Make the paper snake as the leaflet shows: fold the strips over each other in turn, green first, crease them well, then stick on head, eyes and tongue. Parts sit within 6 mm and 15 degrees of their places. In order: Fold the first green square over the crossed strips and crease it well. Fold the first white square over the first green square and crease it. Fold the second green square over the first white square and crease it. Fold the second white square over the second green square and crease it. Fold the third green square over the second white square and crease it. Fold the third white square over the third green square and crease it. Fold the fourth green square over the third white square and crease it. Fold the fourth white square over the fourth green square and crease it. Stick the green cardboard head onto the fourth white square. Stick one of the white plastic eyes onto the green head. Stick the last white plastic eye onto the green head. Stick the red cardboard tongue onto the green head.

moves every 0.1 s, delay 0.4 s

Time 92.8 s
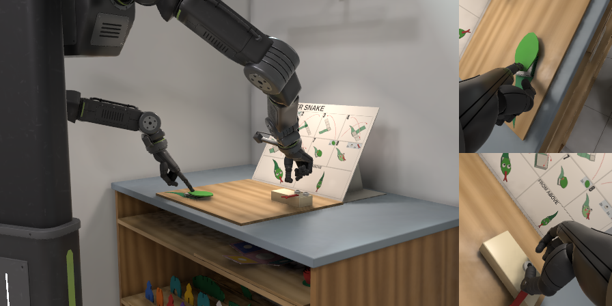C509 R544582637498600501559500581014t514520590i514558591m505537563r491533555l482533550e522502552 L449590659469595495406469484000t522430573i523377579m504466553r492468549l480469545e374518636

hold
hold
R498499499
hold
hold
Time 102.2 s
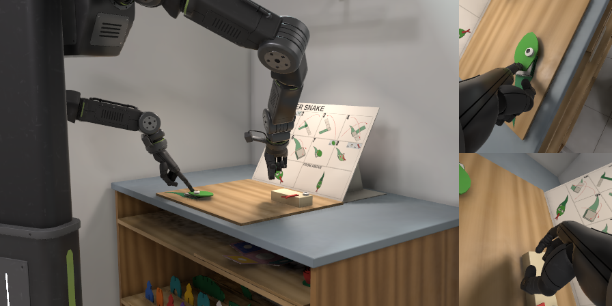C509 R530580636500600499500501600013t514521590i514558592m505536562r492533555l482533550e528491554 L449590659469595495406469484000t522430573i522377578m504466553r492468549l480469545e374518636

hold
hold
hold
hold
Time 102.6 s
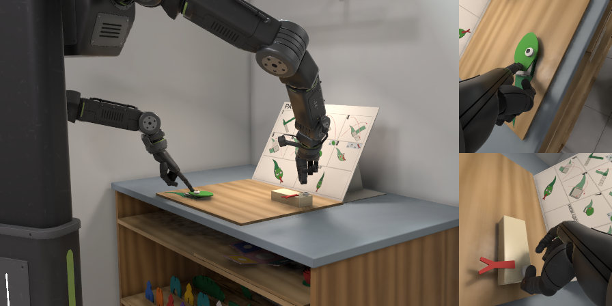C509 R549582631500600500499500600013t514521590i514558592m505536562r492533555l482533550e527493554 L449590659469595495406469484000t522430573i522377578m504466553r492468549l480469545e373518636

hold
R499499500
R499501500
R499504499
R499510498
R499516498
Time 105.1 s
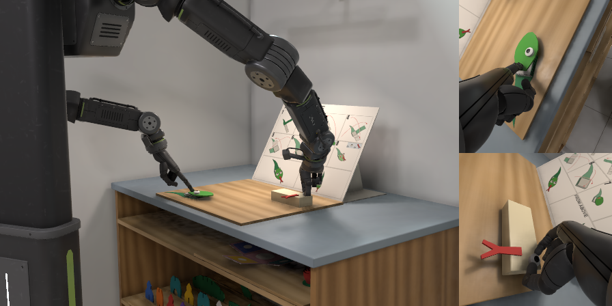C509 R551590630500600500499500600006t515526590i515553592m505536562r492533555l482533550e522500557 L449590659469595495406469484000t522430573i522377578m504466553r492468549l480469545e373518636

R499495500t500504499i500496499m500500497l501500498
R499491500m500500497r500500498l501500498
R499486500t501504499r500500498
R498484500m500500497r500500498l500500498
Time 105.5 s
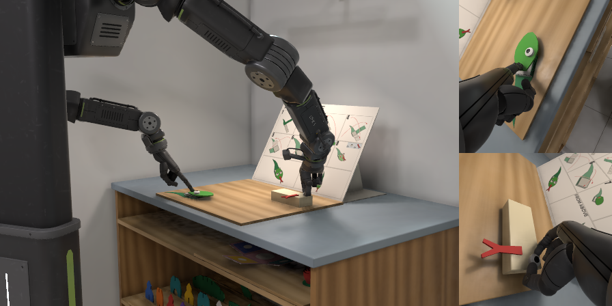C509 R551590630500600500499500600006t514525590i515552591m505536560r492534554l482533549e522500557 L449590659469595495406469484000t522430573i522377578m504466553r492468549l480469545e374518636

R491485502500499500500
R480489506500498500500i501495498m500501498r500501498l500500498
R460490514500496500500
R440489522500494500500
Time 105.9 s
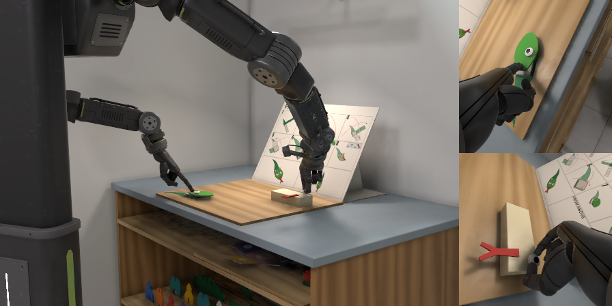C509 R551588630500600500499500600006t515526590i515552592m505536557r492533551l483533547e523499556 L449590659469595495406469484000t522430573i522377578m504466553r492468549l480469545e373518636

R425491527500493500500
R418494529500492500500t500505498r499501499l500501500
R415497529500492501500
R416498529500493501500
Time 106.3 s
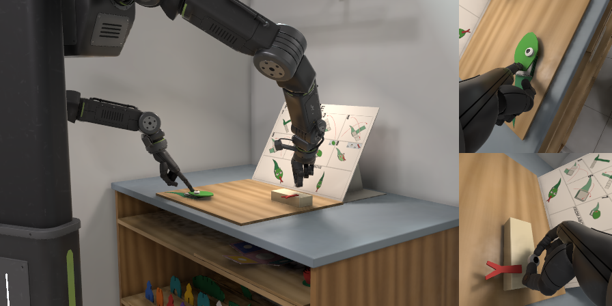C509 R543584633500600500496500600006t515525591i515551592m505537554r492534549l482533545e526495555 L449590659469595495406469484000t522430573i522377578m504466553r492468549l480469545e373518636

R417500529501493500500e478526523
R418503529501493500500
R424508527501492500500
R432513524500492500500
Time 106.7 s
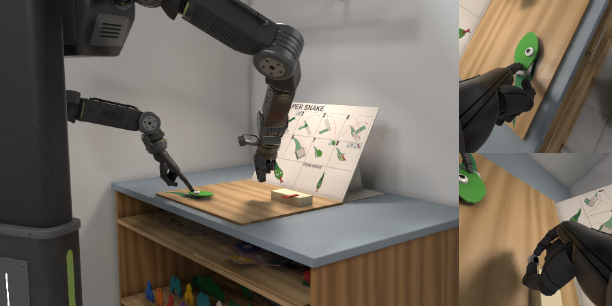C509 R517583643500600499487501599006t515526590i515551592m505537554r491535548l482534544e526494560 L449590659469595495406469484000t522430573i523377578m504466553r492468549l480469545e373518636

R448513518500493500500
R464510512
R480506506
hold
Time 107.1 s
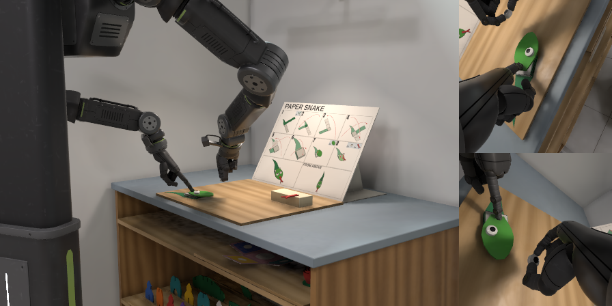C509 R491584654500600500479500598006t515526590i515551592m505537554r491535548l482534544e518503568 L449590659469595495406469484000t522430573i522377578m504466553r492468549l480469545e374518636

R496500501
hold
R499499500
hold
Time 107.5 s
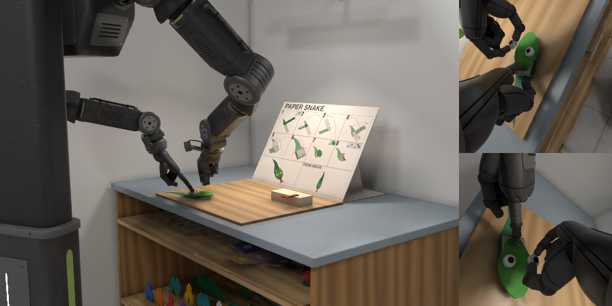C509 R479588658500600499474501597006t515526590i515551592m505537554r491535548l482534544e510508574 L449590659469595495406469484000t522430573i523377578m504466553r492468549l480469545e374518636

R499501499
R499504500
R499508500
R499512500
R499513500
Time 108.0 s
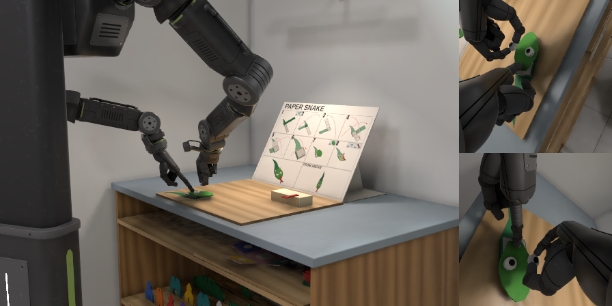C509 R479588658500600500474500597006t515526590i515551592m505537554r491535548l482534544e510509575 L449590659469595495406469484000t522430573i523377578m504466553r492468549l480469545e374518636

R499510500
R499507500
hold
R499501499
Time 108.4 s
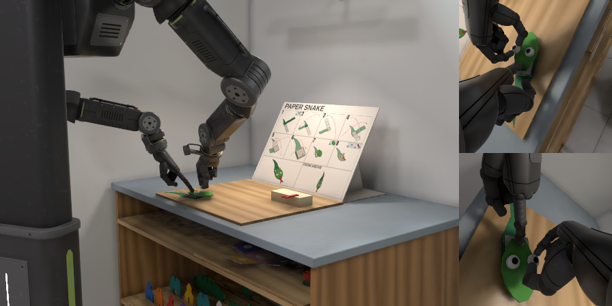C509 R479591658500600500474500596006t515526590i515551592m505537554r491535548l482534544e509510576 L449590659469595495406469484000t522430573i523377578m504466553r492468549l480469545e374518636

hold
hold
Rt500502499i500498499
Rt500501500i500499500
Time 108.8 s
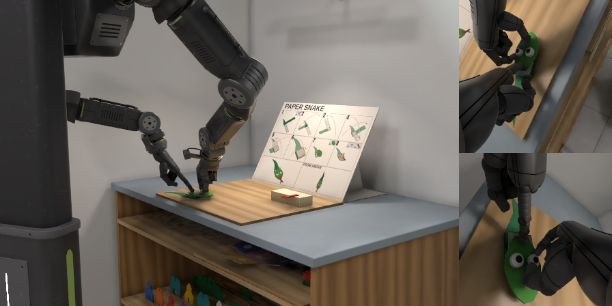C509 R479593659500600500474500597006t515526590i515551592m505537554r491535548l482534544e507511577 L449590659469595495406469484000t522430573i522377578m504466553r492468549l480469545e374518636

Rt500499500i500501500
Rt500498500i500502500
Rt500497501i500503500
Rt500497500
Rt500499500
Ri500502500
R499497500t500501500
R499493500
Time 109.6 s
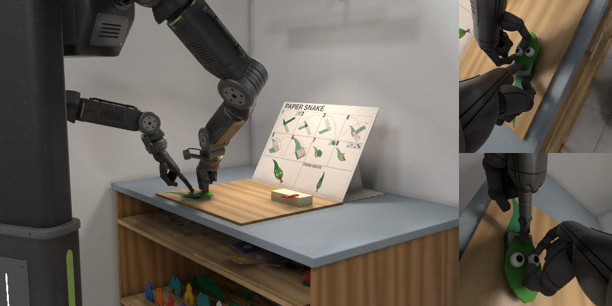C509 R479593659500600500474500597009t515524591i515553592m505537554r491535548l482534544e507511576 L449590659469595495406469484000t522430573i522377578m504466553r492468549l480469545e374518636

R499487500i499501500m500500502r500500501l500500501
R499481499m500499504l500499502
R502481498500502500500m500499506r500498503l501498503
R505485496501506500500m500500505r500497503
R510490493502513501500r500498503l501499502
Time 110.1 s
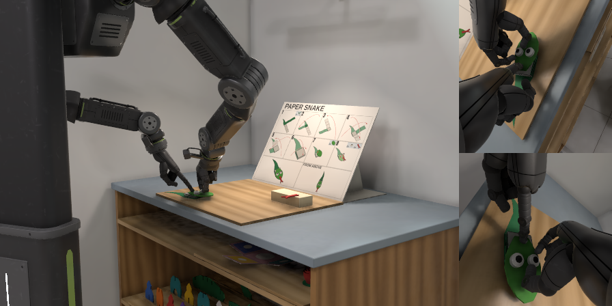C509 R479593659500600500474500597011t514523591i515556592m505537554r491535548l482534544e507511576 L449590659469595495406469484000t522430573i523377578m504466553r492468549l480469545e374518636

R517490488504523503500m500500502r500500502
R524489485506531504500l500500501
R529489482507536504500r500500501
R531490481507539503500r500500502l500500501e489517460
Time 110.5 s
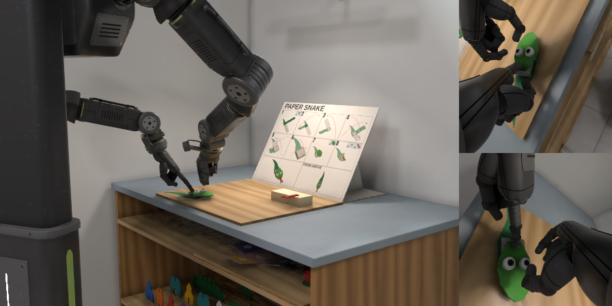C509 R479587658500600500476500597011t514523591i514556592m505536560r491533551l482532547e510509574 L449590659469595495406469484000t522430573i523377578m504466553r492468549l480469545e374518636

R531492481507539503500
R531493481507539503500l500501501
R531494481507539503500r500501501
R530495481507539503500
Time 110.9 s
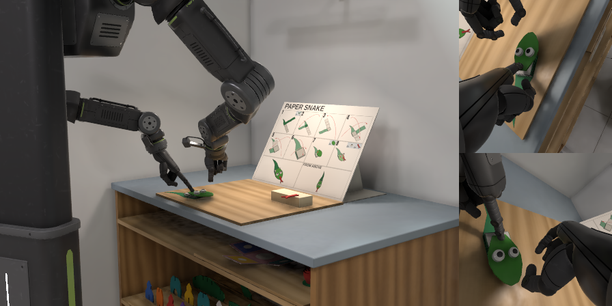C509 R486584654497600506507495600011t514523591i514556592m505536562r492533553l482532548e509514562 L449590659469595495406469484000t522430573i522377578m504466553r492468549l480469545e373518636

R529495481507539503500
R529497481507539503500
R529497481507539503500e476513491
R529498482507539503500e476512496
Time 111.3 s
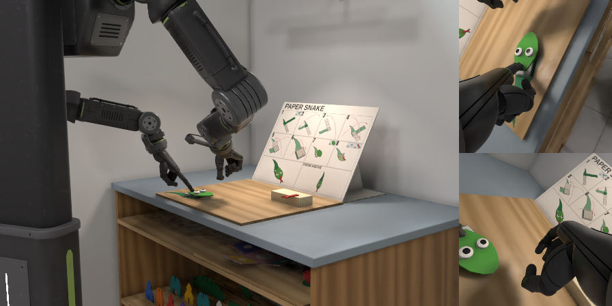C509 R496581648497599515549489586011t514523591i514556592m505536562r492533555l482533550e504519551 L449590659469595495406469484000t522430573i522377578m504466553r492468549l480469545e374518636

R529499482507539503500e477511500
R528500481507540503500e477510504
R528500482507539503500e477510508
R528500482506539503500e467513512
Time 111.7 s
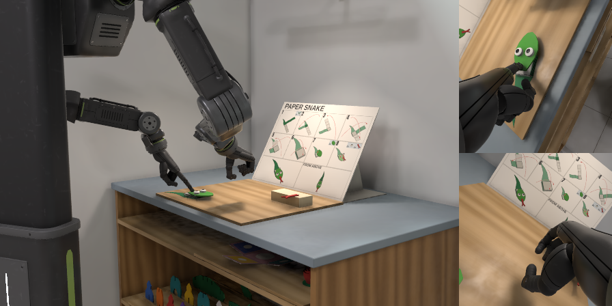C509 R505580643500597522579486560011t514523591i514556592m505536562r492534556l482533550e496524545 L449590659469595495406469484000t522430573i522377578m504466553r492468549l480469545e374518636

R528502482506539503500e458514518
R528504481506539504500e460512522
R527506481506539504500e471507526
R527508482506539504500e483503529
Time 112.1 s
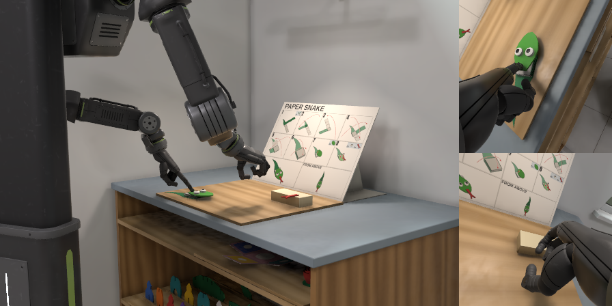C509 R517579636509595529598487513011t514523591i514556592m505536562r492534556l482533550e489527545 L449590659469595495406469484000t522430573i522377578m504466553r492468549l480469545e374518636

R528509483506539503500e488500533
R525508485506535503500e487499534
R518507488504528502500e488498529
R510505492503518502500e491498522
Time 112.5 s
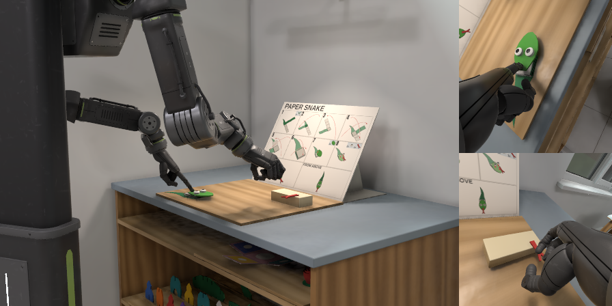C509 R527580630518593531594492468011t514523591i514556592m505536562r492534556l482533550e477531551 L449590659469595495406469484000t522430573i522377578m504466553r492468549l480469545e374518636

R504503496501510501500
hold
hold
R499499499
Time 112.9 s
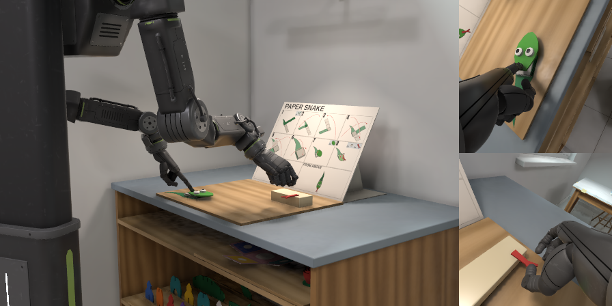C509 R536582625527592528574499433011t514523591i514556592m505536562r492534556l482533550e473531561 L449590659469595495406469484000t522430573i523377578m504466553r492468549l480469545e374518636

hold
hold
R500503501
R502507503500500499500
